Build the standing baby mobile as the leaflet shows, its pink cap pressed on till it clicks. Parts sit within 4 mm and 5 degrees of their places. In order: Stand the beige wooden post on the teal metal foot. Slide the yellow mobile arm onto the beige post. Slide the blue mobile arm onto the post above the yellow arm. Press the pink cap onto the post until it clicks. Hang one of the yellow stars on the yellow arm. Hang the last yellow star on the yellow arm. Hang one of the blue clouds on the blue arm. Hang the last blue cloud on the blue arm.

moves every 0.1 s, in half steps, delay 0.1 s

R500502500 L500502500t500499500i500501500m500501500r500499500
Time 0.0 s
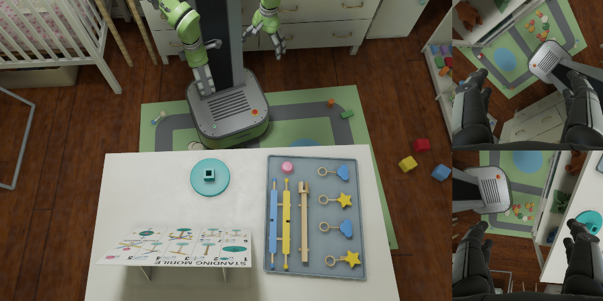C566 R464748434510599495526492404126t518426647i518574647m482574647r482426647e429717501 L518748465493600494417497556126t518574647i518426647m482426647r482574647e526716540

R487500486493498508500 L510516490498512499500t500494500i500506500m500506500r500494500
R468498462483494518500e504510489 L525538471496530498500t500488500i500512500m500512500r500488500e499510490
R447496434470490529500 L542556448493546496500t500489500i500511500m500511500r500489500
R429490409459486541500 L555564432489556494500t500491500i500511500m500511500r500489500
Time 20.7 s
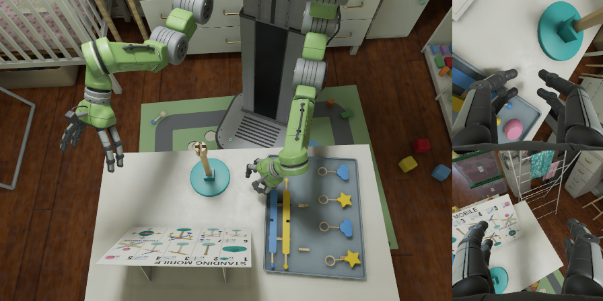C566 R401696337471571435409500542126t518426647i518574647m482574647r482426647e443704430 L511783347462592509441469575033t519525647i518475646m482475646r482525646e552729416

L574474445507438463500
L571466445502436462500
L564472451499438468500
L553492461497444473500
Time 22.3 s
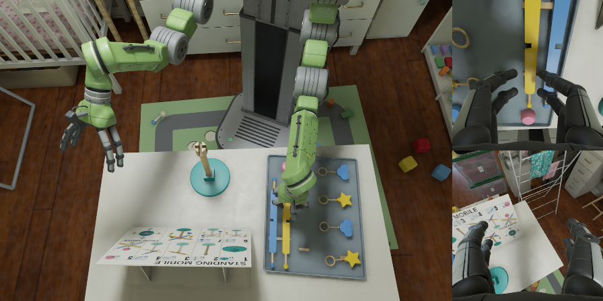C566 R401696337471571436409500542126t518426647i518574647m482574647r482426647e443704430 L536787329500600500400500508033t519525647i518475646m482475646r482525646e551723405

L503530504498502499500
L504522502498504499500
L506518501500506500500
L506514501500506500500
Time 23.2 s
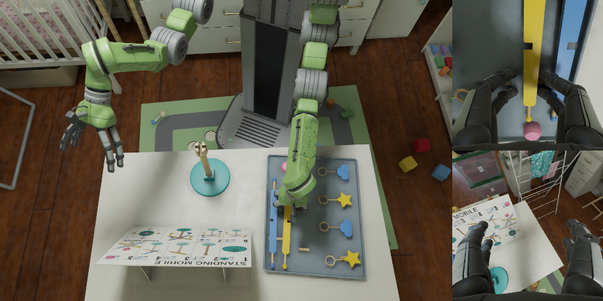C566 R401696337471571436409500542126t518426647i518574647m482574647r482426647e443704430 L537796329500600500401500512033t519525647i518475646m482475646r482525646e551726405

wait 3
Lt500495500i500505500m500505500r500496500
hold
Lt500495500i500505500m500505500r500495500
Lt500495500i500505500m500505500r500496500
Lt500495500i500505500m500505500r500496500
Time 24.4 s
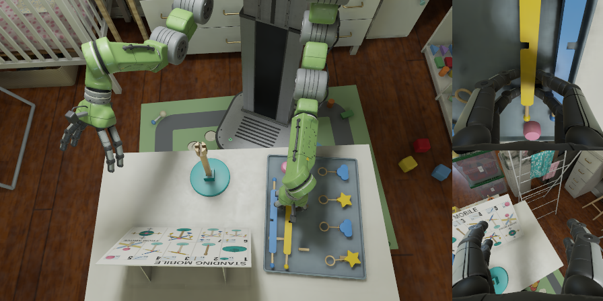C566 R401696337471571436409500542126t518426647i518574647m482574647r482426647e443704430 L537796329500600500401500512022t518519647i518481647m482481647r482519647e551726405

Lt500473486i500537479m500536479r500465480
Lt500474487i500536480m500535480r500466481
Lm500535481r500467482
L501490503
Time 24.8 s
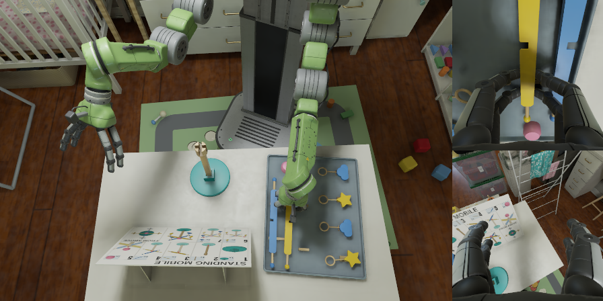C566 R401696337471571436409500542126t518426647i518574647m482574647r482426647e443704430 L537796329500600500401500512017t519516646i518483646m482483646r482517645e551726405

Re499494497 L501472503e498500499
L499452502e498492499
L498436504e499486497
L495428509491510500500
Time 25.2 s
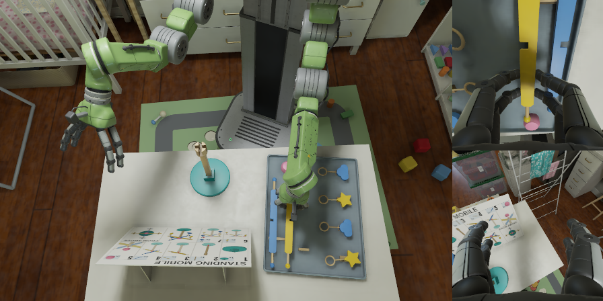C566 R401696337471571436409500542126t518426647i518574647m482574647r482426647e444704431 L537788329500600500401500512017t519516646i518483646m482483646r482517645e551726406

L492430523477524501500
L486426538464538503500
L478422552455546503500
L472422564451548503500
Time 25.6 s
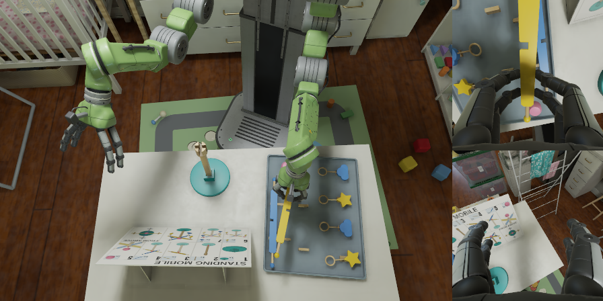C566 R401696337471571436409500542126t518426647i518574647m482574647r482426647e444703431 L535772334496598480405503532017t519516646i518483646m482483646r482517645e553727417

L467422573453548502500
L461424575455548503500
L456426572455546503500
L451426569455546503500
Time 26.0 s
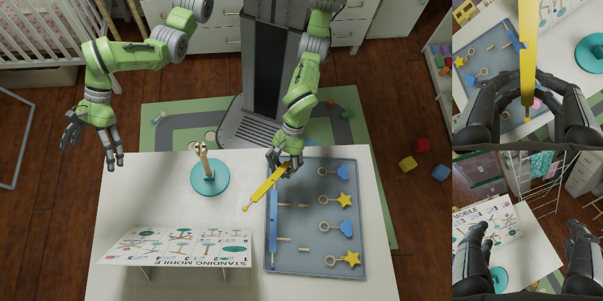C566 R401696338471571436409500542126t518426647i518574647m482574647r482426647e444703431 L527754348482585451421518559017t519516646i518483646m482483646r482517645e558731444

L446426561453548502500
L437426552451550503500
L429428543450550504500
L422432530450550504500
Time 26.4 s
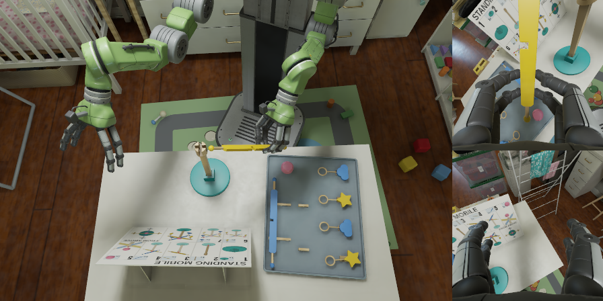C566 R401696337471571436409500542126t518426647i518574647m482574647r482426647e444703431 L514737360461564434444541573017t519516646i518483646m482484646r482517645e566732463

L418436516450552504500
L415444501450554504500
L418454487448552503500
L423466474448552503500
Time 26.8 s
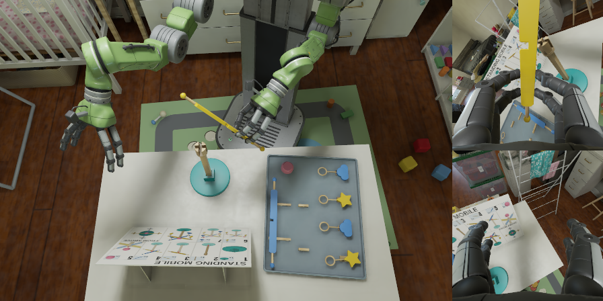C566 R401696337471571436409500542126t518426647i518574647m482574647r482426647e444703431 L495723362434538435471566569017t519516646i518483646m482484646r482517645e569734465

L425476461450552504500
L430486448449552506500
L437496436447552505500
L445504433448552503500
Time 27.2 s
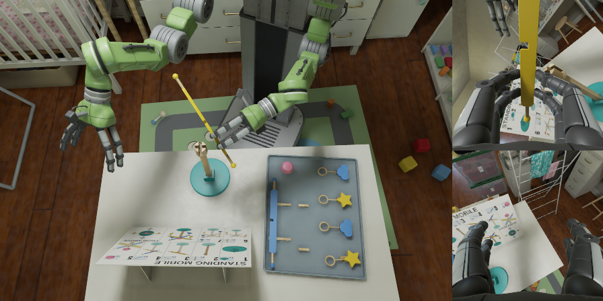C566 R401696337471571435409500542126t518426647i518574647m482574647r482426647e444703431 L479718354412515455491588547017t519516646i518483646m482484646r482517645e561741451

L453508440448552503500
L463510450451550503500
L475512463452546504500
L484520480464536503500
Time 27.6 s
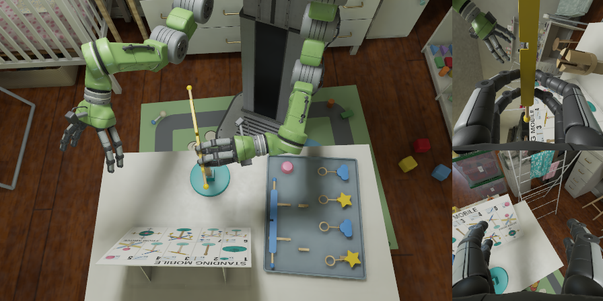C566 R401696337471571436409500542126t518426647i518574647m482574647r482426647e444703431 L469719343401502488500599512017t519516646i518483646m482484646r482517645e552741425

L491532491
L496532498496504500500
hold
L501504503
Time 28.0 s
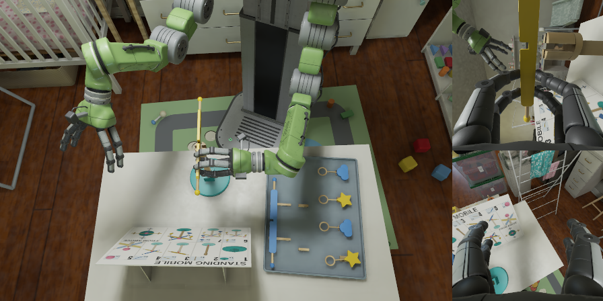C566 R401696337471571435409500542126t518426647i518574647m482574647r482426647e444703431 L467725341400500500500600500017t519517646i518483646m482484646r482517645e550739414

hold
hold
hold
hold
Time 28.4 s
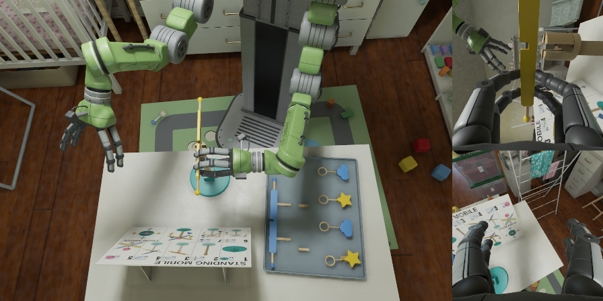C566 R401696337471571436409500542126t518426647i518574647m482574647r482426647e444703431 L467725341400500500500600500017t519517646i518483646m482484646r482517645e550739414

L501504503
L504510502498500499500
L504512502
L502512501
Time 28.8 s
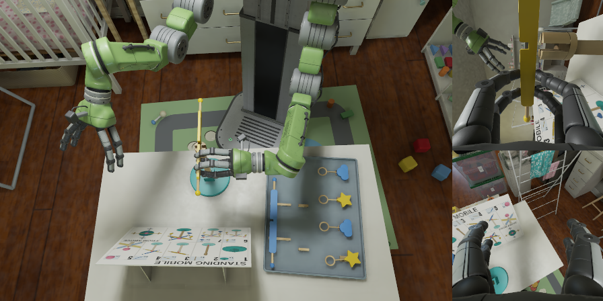C566 R401696337471571435409500542126t518426647i518574647m482574647r482426647e444703431 L467726341400500500500600499017t519517646i518483646m482484646r482517645e550739414

L499514502
L501514503
L501512503
L501512503
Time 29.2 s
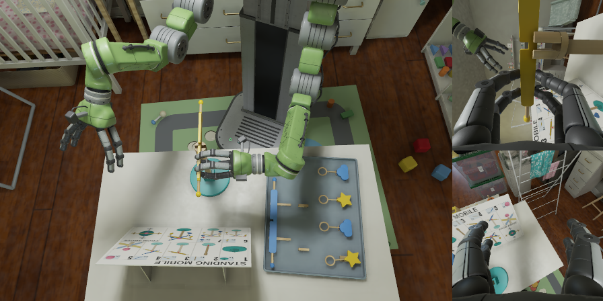C566 R401696337471571436409500542126t518426647i518574647m482574647r482426647e444703431 L467729341400500500500600499017t519517646i518483646m482484646r482517645e550740415

L501510503
L502510501
L502512501
L501514503
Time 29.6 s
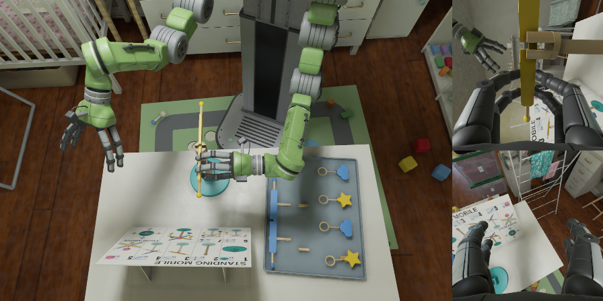C566 R401696337471571435409500542126t518426647i518574647m482574647r482426647e444703431 L467731341400500500500600499017t519517646i518483646m482484646r482517645e550740415

L501512503
L501512503
L501512503
L501512503
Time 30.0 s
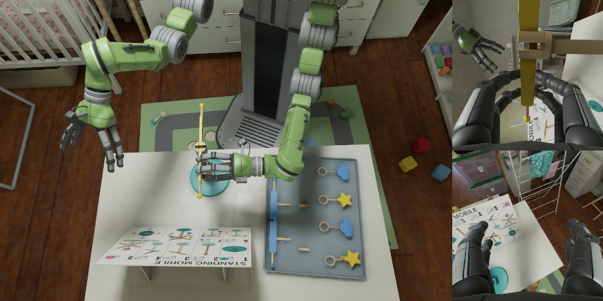C566 R401696337471571436409500542126t518426647i518574647m482574647r482426647e444703431 L467734341400500500500600499017t519517646i518483646m482484646r482517645e550740415

L500508500
hold
L501500503
hold
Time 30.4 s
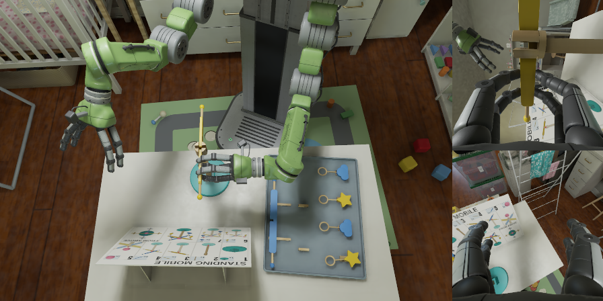C566 R401696337471571436409500542126t518426647i518574647m482574647r482426647e444703431 L467735340400500500500600499017t519517646i518483646m482484646r482517645e550740415

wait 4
L501502503t500483493i500525489m500524490r500477490
Lt500496498i500506498m500506498r500494498
Lt500501500i500499500m500499500r500501500
L501500503t500501500i500499500r500501500
Lt500501500i500499500m500499500r500501500
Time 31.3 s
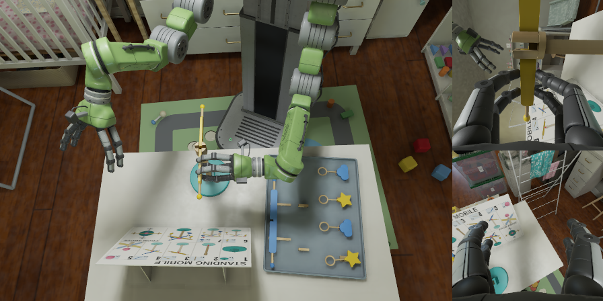C566 R401696337471571436409500542126t518426647i518574647m482574647r482426647e444703431 L467735341400500500500600499021t519519646i518481646m482481646r482519646e550740415

Lt500502500i500498500m500499500r500502500
Lt500505500i500495500m500495500r500505500
Lt500505500i500495500m500495500r500505500
hold
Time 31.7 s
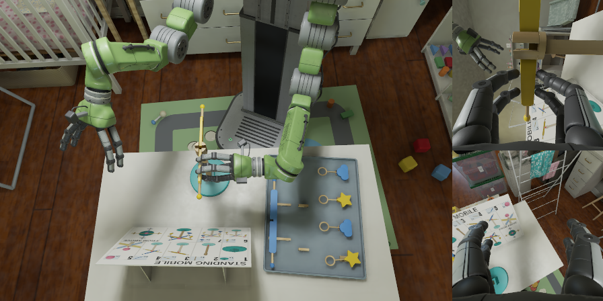C566 R401696337471571436409500542126t518426647i518574647m482574647r482426647e444703431 L467735341400500500500600499029t519523646i518478646m482478646r482522646e550740416

Lm500498500
hold
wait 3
L511500501
L538500502
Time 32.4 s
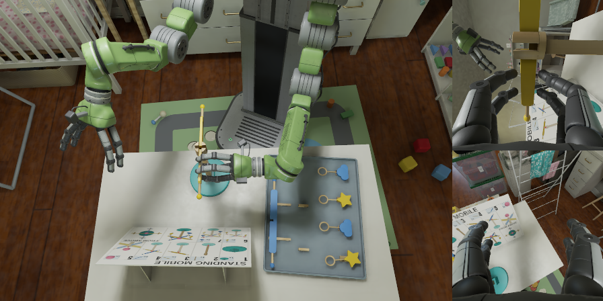C566 R401696337471571436409500542126t518426647i518574647m482574647r482426647e444703431 L467735341400500500500600499033t519525646i518475647m482476646r482525646e550740415

L555512503498502492500
L552544506494506469500
L539574503492510448500
L530594496491512433500
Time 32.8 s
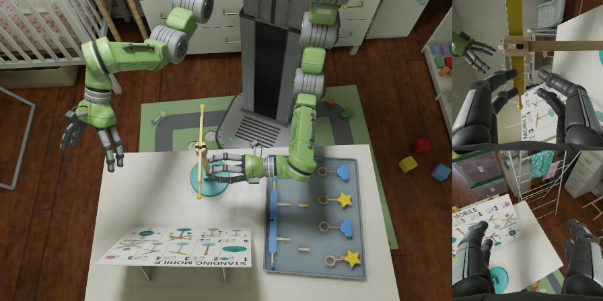C566 R401696337471571435409500542126t518426647i518574647m482574647r482426647e444703431 L477741341401515502515599496033t519525646i518475647m482475646r482525646e553740416

L531602490491512424500
L545598484493508421500
L565584477493504421500
L583568473495502422500
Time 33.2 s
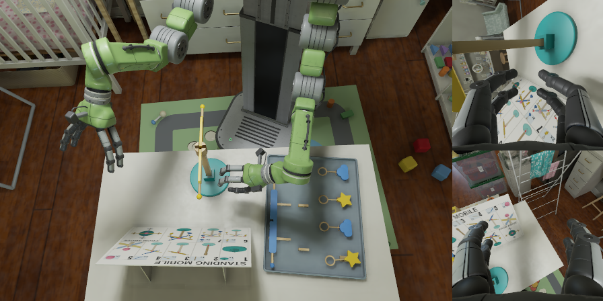C566 R401696337471571436409500542126t518426647i518574647m482574647r482426647e444703431 L486764338424565507564576488033t519525646i518475646m482475646r482525646e551737410

L598550472495498422500
L606526469495494426500
L605514471496492429500e481482472
L596512475495492434500e480488473
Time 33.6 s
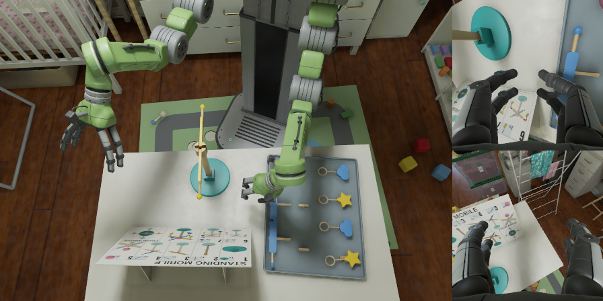C566 R401696337471571435409500542126t518426647i518574647m482574647r482426647e444703431 L509774331469595503594531488033t519525646i518475646m482475646r482525646e548733403

L576522482496492445500
L541538493499496470500
L512544500
L501530503499500497500
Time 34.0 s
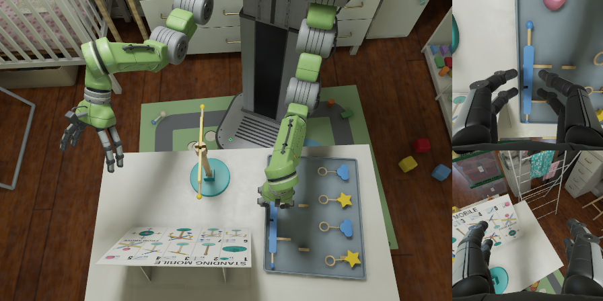C566 R401696337471571436409500542126t518426647i518574647m482574647r482426647e443704431 L523780327500600500600500492033t519525646i518475646m482475646r482525646e545732400

L498510504
hold
hold
hold
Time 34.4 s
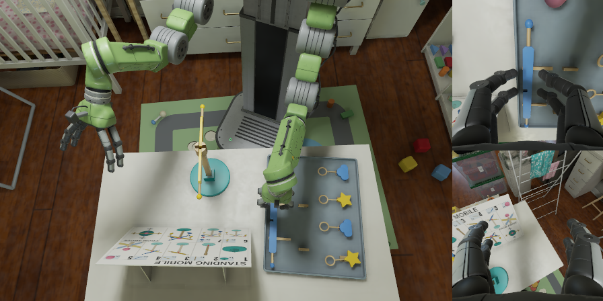C566 R401696337471571435409500542126t518426647i518574647m482574647r482426647e444704431 L523782328501600500600499492033t519525646i518475646m482475646r482525646e545733401

L508524511e504496509
L513546518e508504518
L512554516e507510516
L507548508499500502500e504510505
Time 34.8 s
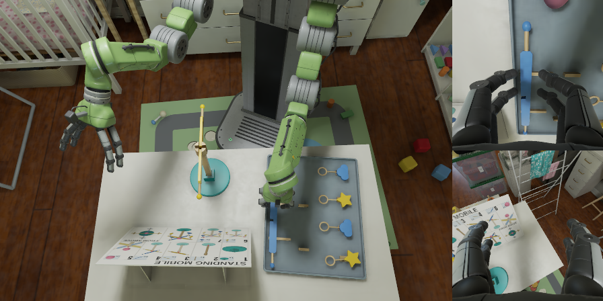C566 R401696337471571436409500542126t518426647i518574647m482574647r482426647e444703431 L525788330500600500600500492033t519525646i518475646m482475646r482525646e546733403

L506532501499504502500e503504499
L511520501500510500500e504502497
L513514501500512500500e504502497
L515514501500512500500e505502498
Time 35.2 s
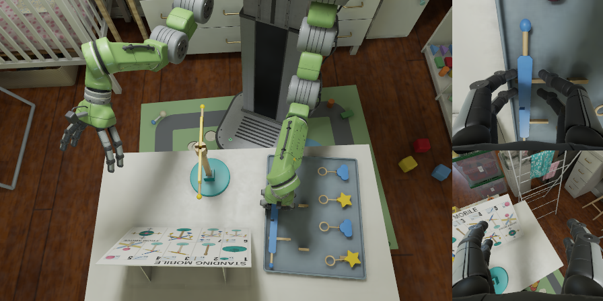C566 R401696337471571436409500542126t518426647i518574647m482574647r482426647e444703431 L526794330500600500599500487033t519525646i518475646m482475646r482525646e547735404

Re499494497 Le503502499
hold
hold
hold
Lt500498500i500503500m500502500r500498500
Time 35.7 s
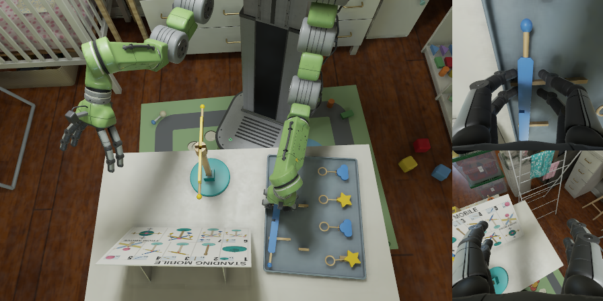C566 R401696337471571436409500542126t518426647i518574647m482574647r482426647e444703431 L528796330500600500599500483033t519525646i518475646m482475646r482525646e548735405

Lt500496500i500505500m500504500r500496500
Lt500496500m500504500
Lt500496500i500505500m500504500r500496500
Lt500496500i500505500m500504500r500496500
Lt500496500i500505500m500504500r500496500
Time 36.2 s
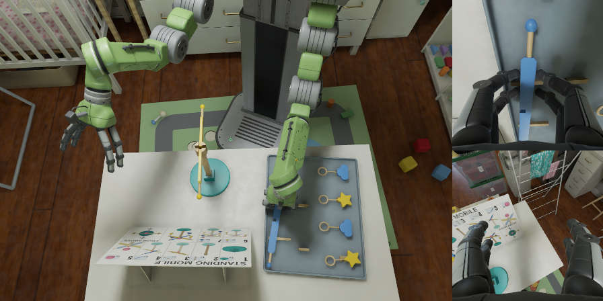C566 R401696337471571436409500542126t518426647i518574647m482574647r482426647e444703431 L528796330500600500599500483024t519520646i518480647m482479646r482521646e548735405

Lt500501500i500500499m500505500r500496500
Lt500499499i500502499m500502499r500499500
Lt500489496i500516494m500515494r500486495
Lt500479491i500529487m500527487r500473487
Lt500474487i500536480m500535480r500465480
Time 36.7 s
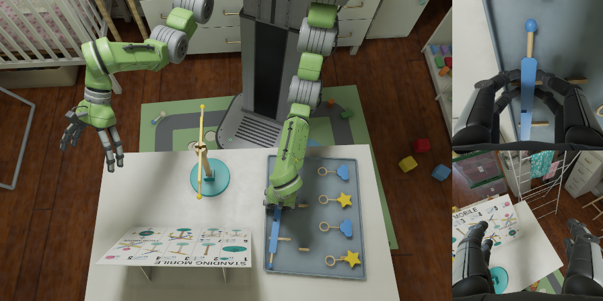C566 R401696337471571436409500542126t518426647i518574647m482574647r482426647e444703431 L528796330500600500599500483020t519519646i518483646m482482646r482518646e548735405

Lm500534481r500466481
L501498503t500475488m500533482
L501480503r500467482
L500460500
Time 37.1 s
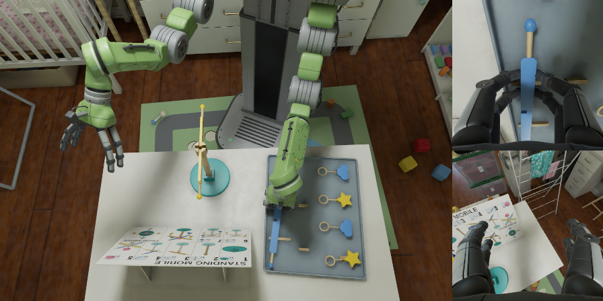C566 R401696337471571436409500542126t518426647i518574647m482574647r482426647e444703431 L528795330500600500599500483017t519517646i518484646m482483646r482517645e548735405

L500440500
L499428502496502500500
L497424505475506500500
L492420510453512502500
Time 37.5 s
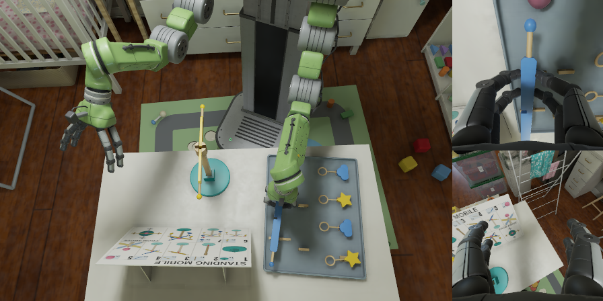C566 R401696337471571436409500542126t518426647i518574647m482574647r482426647e444703431 L528783330500600499598500483017t519517646i518484646m482483646r482517645e548734405

L486408513441512499500
L481394514436510497500
L477388513440508492500
L475388509448504492500
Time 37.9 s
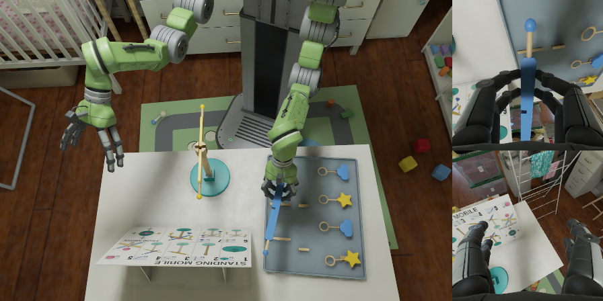C566 R401696337471571436409500542126t518426647i518574647m482574647r482426647e444703431 L525763331499592460597491476017t519517646i518484646m482483646r482517645e550740422

L473388508455502491500
L470388509460502489500
L468390512462500486500
L468388517461500483500
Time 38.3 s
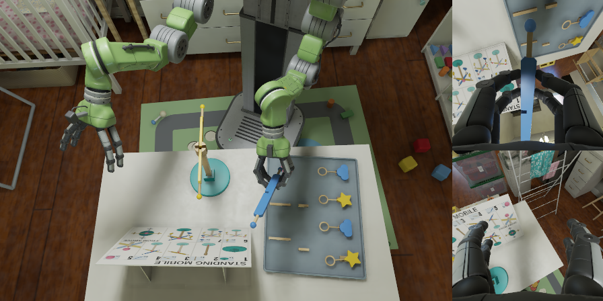C566 R401696337471571436409500542126t518426647i518574647m482574647r482426647e444703431 L519738332503573431595477479017t519517646i518484646m482483646r482517645e549740428

L465390522462500482500
L460394526464500478500
L455398532465500469500
L450408541466500463500
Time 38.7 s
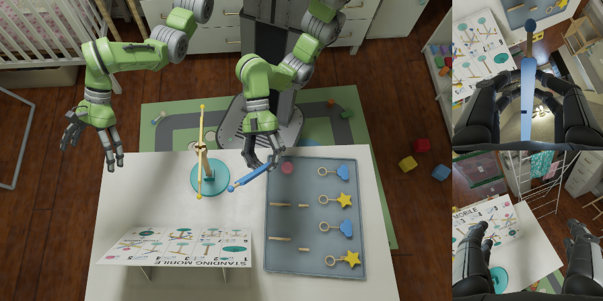C566 R401696337471571436409500542126t518426647i518574647m482574647r482426647e444703431 L512713335511550414591459488017t519517646i518484646m482483646r482517645e542738428

L443430551467502452500
L434458557469506440500
L430506557476512432500
L433552552483516431500
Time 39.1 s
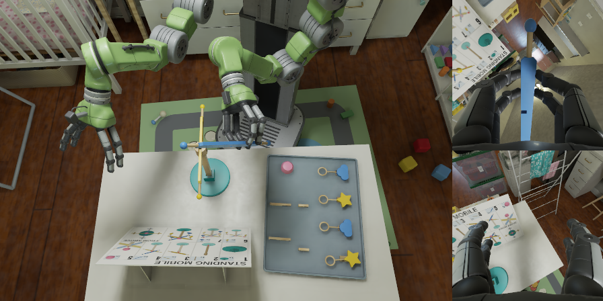C566 R401696337471571436409500542126t518426647i518574647m482574647r482426647e444703431 L500697345522522405571429500017t519517646i518484646m482483646r482517645e535738431

L440582542487520431500
L451592535492524432500
L466584525496528436500
L479568518499528444500
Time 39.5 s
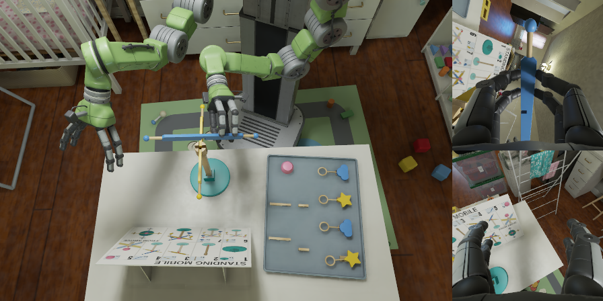C566 R401696337471571435409500542126t518426647i518574647m482574647r482426647e444703431 L486710355514502401527404502017t519517646i518484646m482483646r482517645e544742439

L489558512500518466500
L496552507
L499532502501502498500
hold
